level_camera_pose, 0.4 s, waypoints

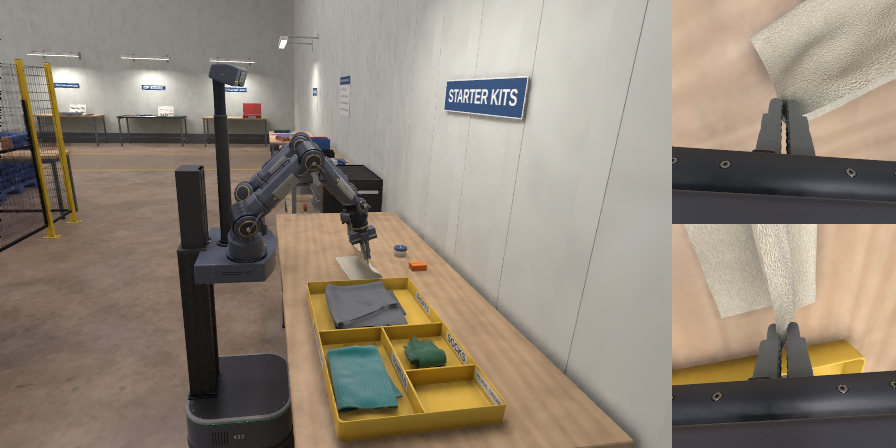R 147 656 1641, 25 97 -3, 95 -24 22, 5. L 88 660 1909, 7 100 -2, -38 0 -93, 4. Base. Camera 1594, 1 30 95, 100 -2 0
R537664660525597497595476522005 L522665727507600498462500407004 B500500500

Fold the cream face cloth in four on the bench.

R532670658525597497595476522006 L515671726507600498471500404006
